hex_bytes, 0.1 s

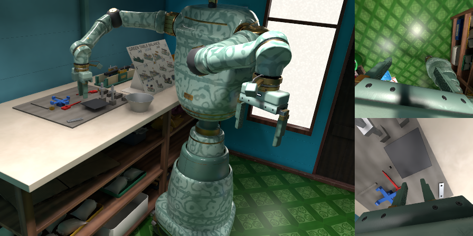R -414 512 1411, 0 100 2, 68 2 -73, 34. L 230 334 724, 0 100 0, -63 0 78, 110. Base. Camera 603, 3 39 92, 100 -7 0

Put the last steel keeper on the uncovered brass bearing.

7208E1872801801823B0A800800800800800800000800800800
